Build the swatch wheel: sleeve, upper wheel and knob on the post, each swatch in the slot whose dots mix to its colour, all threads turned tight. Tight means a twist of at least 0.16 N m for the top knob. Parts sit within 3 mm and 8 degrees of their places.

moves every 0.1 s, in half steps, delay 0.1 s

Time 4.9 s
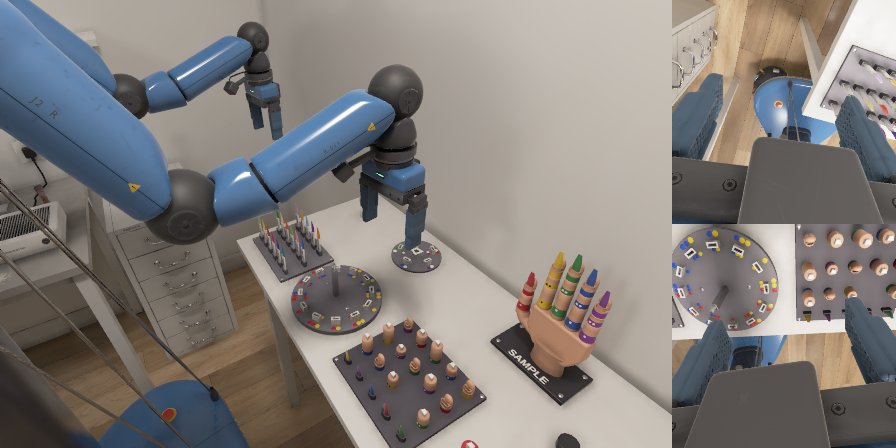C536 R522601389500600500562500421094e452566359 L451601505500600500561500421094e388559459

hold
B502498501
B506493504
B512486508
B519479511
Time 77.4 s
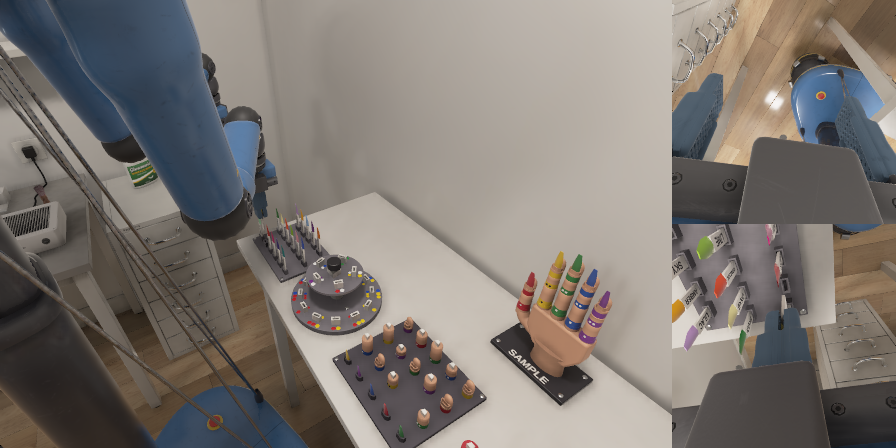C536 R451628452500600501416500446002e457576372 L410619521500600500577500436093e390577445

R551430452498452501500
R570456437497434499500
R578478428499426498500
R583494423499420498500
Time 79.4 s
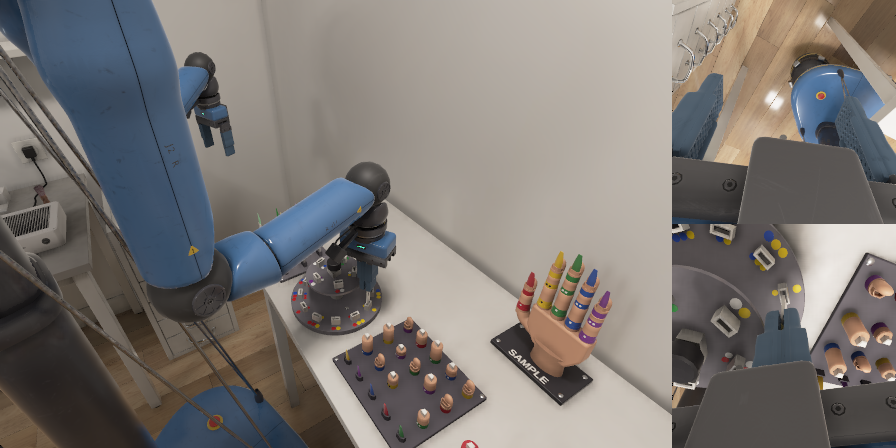C536 R513641396500600499586500450002e456581340 L410619521500600500577500436093e390577445

hold
R500500500
R500502500
R500506500
R500508500
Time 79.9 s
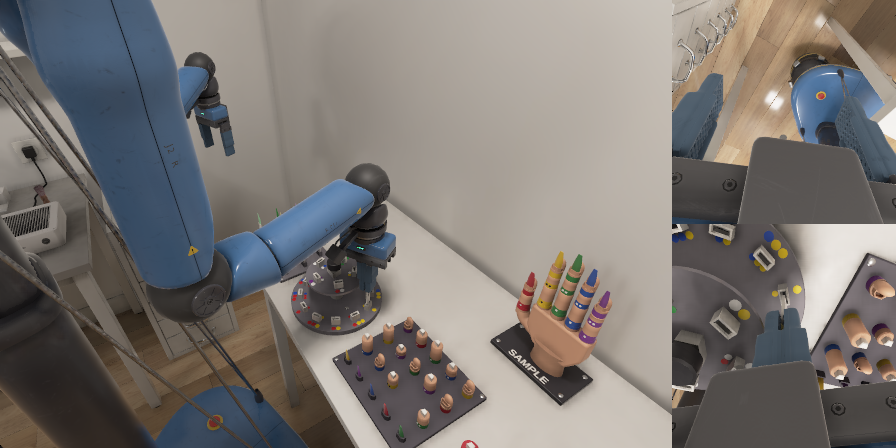C536 R513641396500600500586500450002e456580340 L410619521500600500577500436093e390577445

R500508500
R500508500
R499510498
R499510498
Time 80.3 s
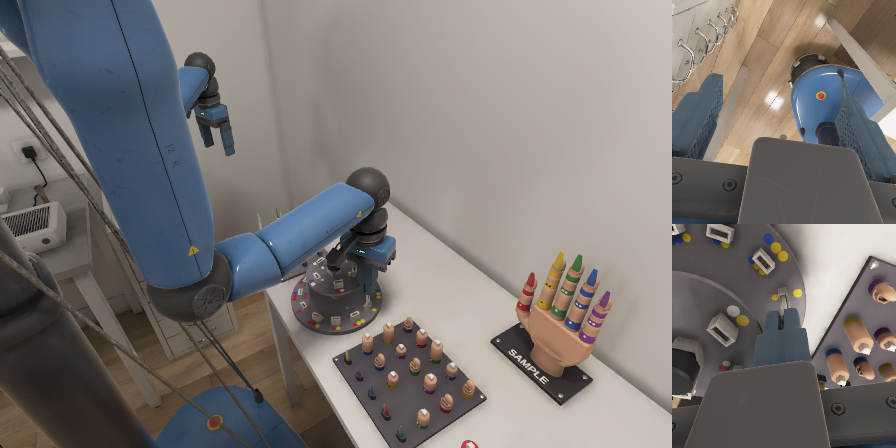C536 R513643396500600500586500450002e456581340 L410619521500600500577500436093e390577445

R499510498
R500510500
R500506500
R500502500
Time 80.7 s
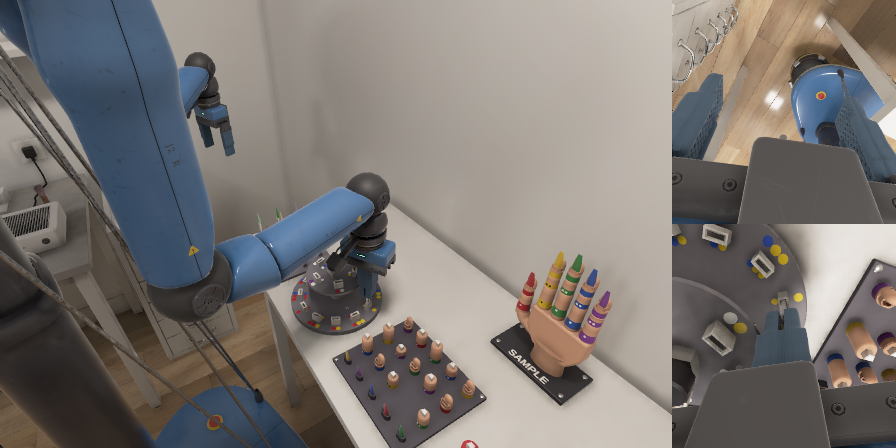C536 R513645396500600500586500450002e456581340 L410619521500600500577500436093e390577445

hold
hold
R499502498500500500510
R499502498500500500508
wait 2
R500500500
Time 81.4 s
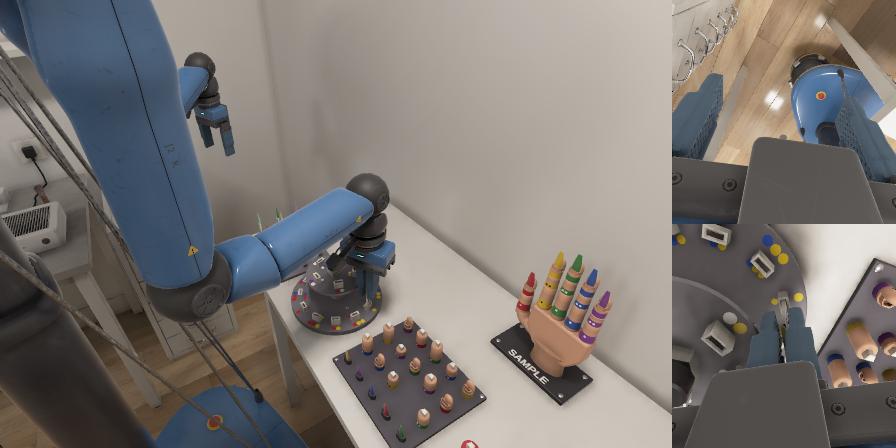C536 R512646396500600500586500450010e456581340 L410619521500600500577500436093e390577445

hold
R500490500
R500474500
R500452500
